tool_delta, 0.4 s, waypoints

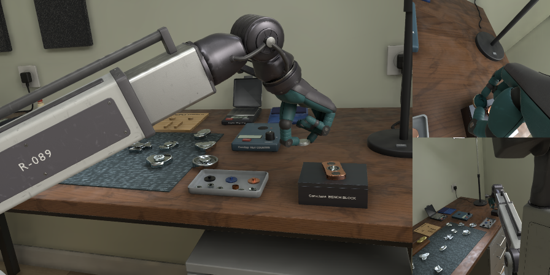R 153 272 723, -6 100 -3, 90 7 43, 4, tips 17 30 104, 18 66 106, 7 33 70, -8 29 64, -17 31 56. Base. Camera 348, -3 31 95, 100 10 0

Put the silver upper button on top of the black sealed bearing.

R434510507500499502496t500505497i501494498m500500500r500500499l500500500 B500500500
